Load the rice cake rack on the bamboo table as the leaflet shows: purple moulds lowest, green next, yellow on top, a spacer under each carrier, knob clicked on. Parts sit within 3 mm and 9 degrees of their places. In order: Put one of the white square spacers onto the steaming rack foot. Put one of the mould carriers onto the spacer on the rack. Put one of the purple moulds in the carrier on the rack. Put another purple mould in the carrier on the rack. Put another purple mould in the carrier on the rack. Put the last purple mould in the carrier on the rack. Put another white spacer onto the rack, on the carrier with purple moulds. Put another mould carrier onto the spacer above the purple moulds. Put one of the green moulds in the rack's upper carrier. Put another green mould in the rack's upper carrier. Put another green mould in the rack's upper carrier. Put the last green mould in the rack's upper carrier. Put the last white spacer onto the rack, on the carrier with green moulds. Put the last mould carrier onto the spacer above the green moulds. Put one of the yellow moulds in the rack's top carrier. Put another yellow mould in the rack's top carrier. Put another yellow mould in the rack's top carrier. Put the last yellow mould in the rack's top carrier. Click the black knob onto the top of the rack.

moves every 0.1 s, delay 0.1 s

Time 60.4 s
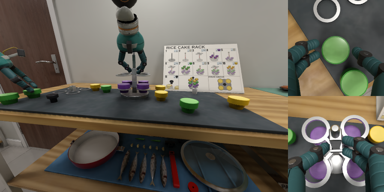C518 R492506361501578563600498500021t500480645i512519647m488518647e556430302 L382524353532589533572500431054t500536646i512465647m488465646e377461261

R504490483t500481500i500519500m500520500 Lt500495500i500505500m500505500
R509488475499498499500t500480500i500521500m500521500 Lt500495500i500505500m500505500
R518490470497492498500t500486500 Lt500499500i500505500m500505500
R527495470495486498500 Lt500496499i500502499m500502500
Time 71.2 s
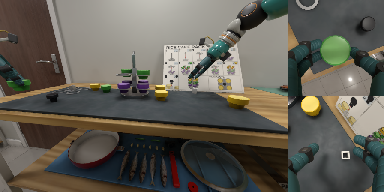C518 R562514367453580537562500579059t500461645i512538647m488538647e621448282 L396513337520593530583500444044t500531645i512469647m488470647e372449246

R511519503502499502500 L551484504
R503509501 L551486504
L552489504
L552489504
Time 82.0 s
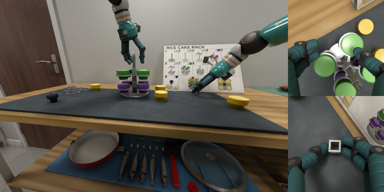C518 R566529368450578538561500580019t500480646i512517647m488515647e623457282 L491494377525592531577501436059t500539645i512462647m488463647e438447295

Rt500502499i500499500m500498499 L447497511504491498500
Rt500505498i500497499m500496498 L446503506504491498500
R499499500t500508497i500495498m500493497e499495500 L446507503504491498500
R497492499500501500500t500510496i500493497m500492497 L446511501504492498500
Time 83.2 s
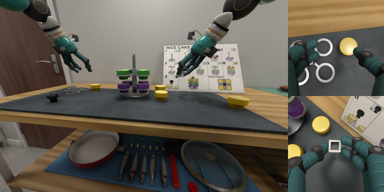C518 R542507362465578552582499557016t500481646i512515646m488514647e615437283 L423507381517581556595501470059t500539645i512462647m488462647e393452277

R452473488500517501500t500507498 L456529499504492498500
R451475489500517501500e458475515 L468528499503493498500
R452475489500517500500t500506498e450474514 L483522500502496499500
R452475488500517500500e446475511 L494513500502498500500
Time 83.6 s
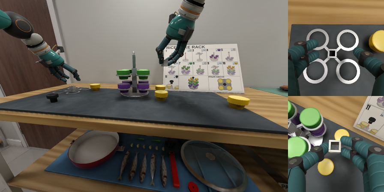C518 R522496358478578559594499535016t500481646i512515646m488514647e600427289 L407518380513578561598499481059t500539645i512462647m488462647e386458272

R452476488500517500500
R452476488500517500500
R453477489500516500500
R462481491500512500500
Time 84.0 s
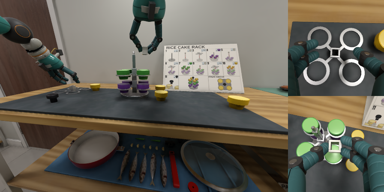C518 R501485352494578563599499511016t500481646i512515646m488514647e576417293 L406520380512577563598500482059t500539645i512462647m488462647e386459272

R474487493500508501500e467492496
R487493497500504501500
R496498499
hold
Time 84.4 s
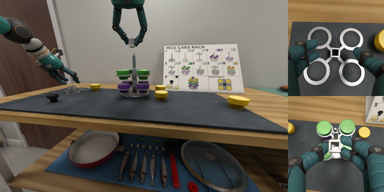C518 R492480350500578563600500500016t500481646i512515646m488514647e561414292 L406520380512577563598500482059t500539645i512462647m488462647e386459272

R500500500
Lt500498500i500502500m500502500
R500500506500499500500 Lt500495500i500505500m500505500
R501500515499498499500
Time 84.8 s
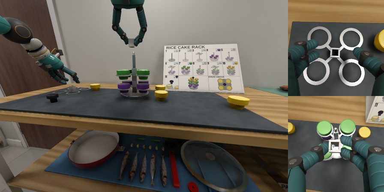C518 R492480350500578563600500500016t500481646i512515646m488514647e560414292 L406520380512577563598500482058t500538645i512463647m488463647e386459272

R501500522499497498500 Lt500495500i500505500m500505500
R501501524499496498500 Lt500499500i500501500m500501500
R501501519499496499500 Lt500495499i500504499m500504499
R501501511 L500500500t500499500i500501500m500501500
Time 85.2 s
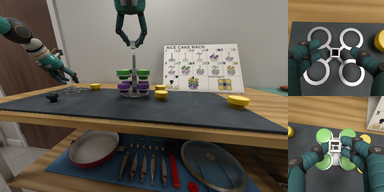C518 R492480359499579562600497505016t500481646i512515646m488514647e560417294 L406520380512577563598500482049t500533645i512467647m488467647e386459272

R500501505 Lt500496500i500503500m500503500
R500504502 Lt500500501i500500501m500500501
R500506501 Lt500496500i500503500m500503500
R500506500 Lt500501500i500501500m500501500
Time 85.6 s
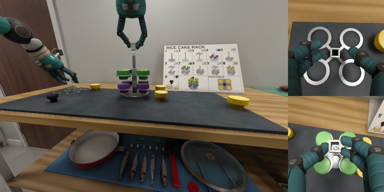C518 R492482361498579561600498506016t500481646i512515646m488514647e560419296 L406520381512577563598500482044t500531646i512469647m488469647e386459272

R500504499
Li500499500
R500500500
hold
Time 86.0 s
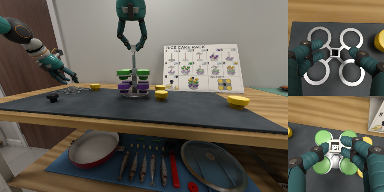C518 R492483361498579561600497506016t500481646i512515646m488514647e560420296 L406520381512577563598500482043t500531645i512470647m488471647e386459272

hold
R500503500
R500506500
R500509500
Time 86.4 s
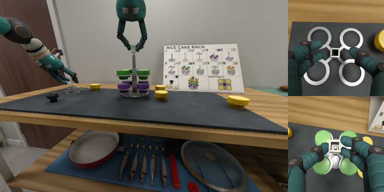C518 R492484361498579561600498506016t500481646i512515646m488514647e560420296 L406520381512577563598500482044t500531645i512470647m488471647e386459272

R500511500
R500520500
R500531500
R500529500e494508505
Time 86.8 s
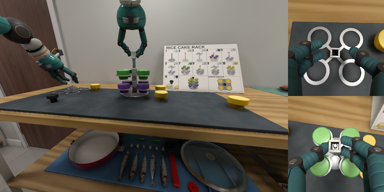C518 R492491361498579561600497506016t500481646i512515646m488514647e560422298 L406520381512577563598500482044t500531645i512470647m488471647e386459272

R500520500
R500509499
R500504500
hold
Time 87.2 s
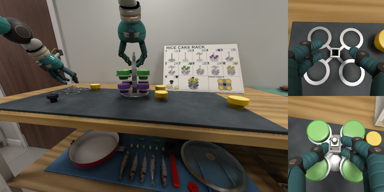C518 R492499361498579562600497506016t500481646i512515646m488514647e558425300 L406520381512577563598500482044t500531645i512470647m488471647e386459272

R500500500
Ri500496499 Lt500499500i500502500m500502500
Rt500503499i500498499m500497499 L500504500t500495500i500505500m500505500
Rt500499500i500501500m500501500 L499509500i500505500m500505500
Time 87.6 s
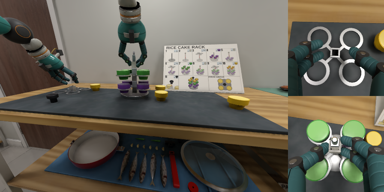C518 R492499361498579561600498506016t500481646i512515647m488514647e558425300 L406520381512577563598500482042t500531645i512471647m488471647e386459272

Rt500498500i500502500m500502500 L499514500t500495500i500505500m500505500
Rt500497500i500503500m500503500 L500516501t500495500i500505500m500505500
R500497499t500496500i500504500m500504500 L500514500t500495500i500505500m500505500
R501494496t500491500i500509500m500512500 L500510500t500495500i500505500m500505500
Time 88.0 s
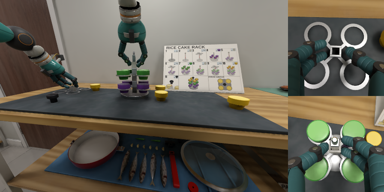C518 R492499361498579561600497506021t500478646i512518647m488516647e558425300 L406527381512577562598500482030t500524645i512477647m488478647e386462273

R505489492t500484500i500517500m500519500 L500505500t500495500i500505500m500505500
R512485489t500479500i500522500m500524500 Lt500495500i500505500m500505500
R523488490498497499500t500485500 Lt500495500i500505500m500505500
R534495494495493498500m500510499 Lt500495500i500505500m500505500
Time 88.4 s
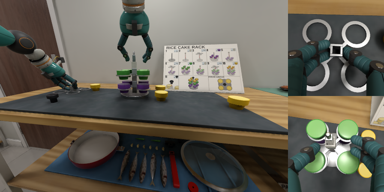C518 R496493358498579561600497507059t500460646i512536647m488537647e562422298 L406528381512577563598500482018t500519645i512483647m488483647e386463273

R541506503492489498500 Lt500499500i500501500m500501500
R541517513490488499500 Lt500496499i500503499m500503499
R539526521490488499500e533521504 Lt500493497i500505498m500506498
R537531525490487498500 Lt500491496i500507497m500508497
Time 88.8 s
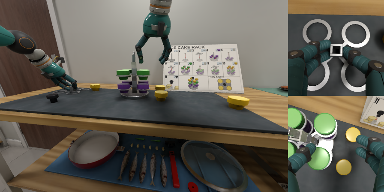C518 R513498360491586551597497523070t500456646i512542647m488543646e579424297 L406528381512577563598500482017t500518646i512484647m488484647e386463273

R534533524490487498500 L501494500
R532534522491487498500 L502485499t500491496i500507497m500508497
R526528517493490499500 L509472497500499500500t500491497i500507498
R517519511496493499500 L519463494500498500500e501474496
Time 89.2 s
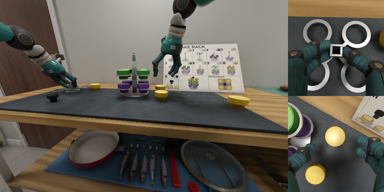C518 R527512370485592535591499541070t500456646i512542647m488543646e589436300 L407524380512577563598500482015t500517645i512484646m488485647e386462272

R509510505 L529460490500498500500
R503504501500499500500 L535465487499497500500
L539469486500497500500
L541473486500498500500
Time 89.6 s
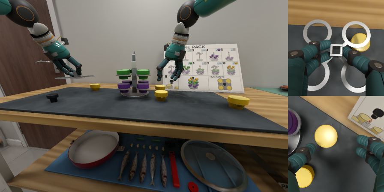C518 R531516372484593532589500545070t500456646i512542647m488543646e590441302 L420508376509577563599500486015t500517645i512484647m488485647e387451271

L543474485500498500500
L544474485500498500500
L544474485499497500500
L544474485499497500500e518481508
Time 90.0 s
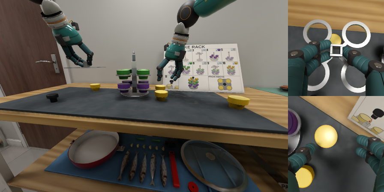C518 R531516372484593533589500545070t500456646i512542647m488543646e590441301 L439497369507577563599500489015t500517645i512484647m488485647e390443271

L544475485500498500500e520480508
L544476484500498500500e521481508
R500500500 L545478484500497500500
L545477485
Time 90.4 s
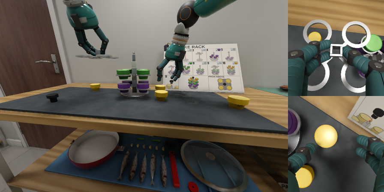C518 R531516372484593533589500545070t500456646i512542647m488543646e590441301 L458486362505577563600500493015t500517645i512484647m488485647e398435275

L546482483499498500500
L547483483499497500500
L547490483500497500500e534486510
L545498484e533489509
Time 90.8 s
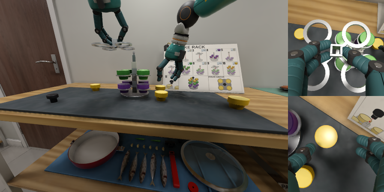C518 R531516372484593533589500545070t500456646i512542647m488543646e590441301 L478478355502578563600500497015t500517645i512484647m488485647e411429280

L536503486500499500500e529493508
L524503491
L512502495
L504501498500500499500
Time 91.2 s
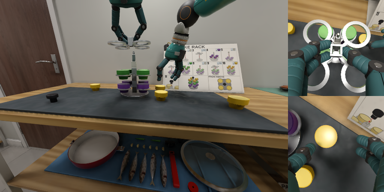C518 R531516372484593533589500545070t500456646i512542647m488543646e590441301 L492479350501578563600500499015t500517645i512484647m488485647e423425283

hold
hold
L500501509500500501500
L500501518
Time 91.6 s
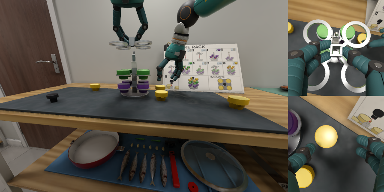C518 R531516372484593533589500545070t500456646i512542647m488543646e590441301 L492479350501578563600499499015t500517645i512484647m488485647e423425283

L500502523500499501500
L500502523500499501500
L500502517
L500502509
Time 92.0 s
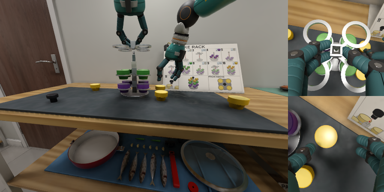C518 R531516372484593533589500545070t500456646i512542647m488543646e590441301 L492480359499578563600501500015t500517645i512484647m488485647e427428286

L500503503
L499504501
L500505500
L500505500
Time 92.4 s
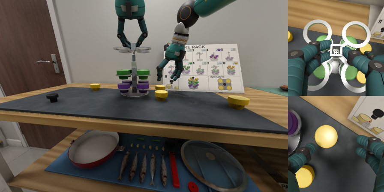C518 R531516372484593533589500545070t500456646i512542647m488543646e590441301 L492482361499578563600501500015t500517645i512484647m488485647e428430287

L500504500
hold
hold
hold
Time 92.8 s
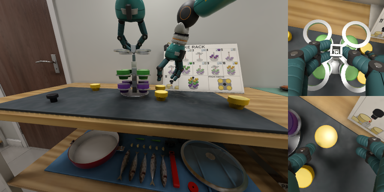C518 R531516372484593533589500545070t500456646i512542647m488543646e590441301 L492483361499578563600501500015t500517645i512484647m488485647e428430287

L500503500
L500507500
L500511500
L500511499
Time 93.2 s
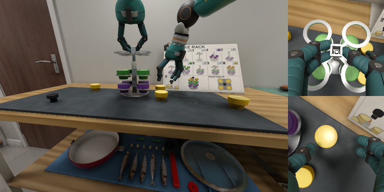C518 R531516372484593533589500545070t500456646i512542647m488543646e590441301 L492485361499578563600501500015t500517645i512484647m488485647e428431288

L500513499
L500514500
L500512500
L500507500
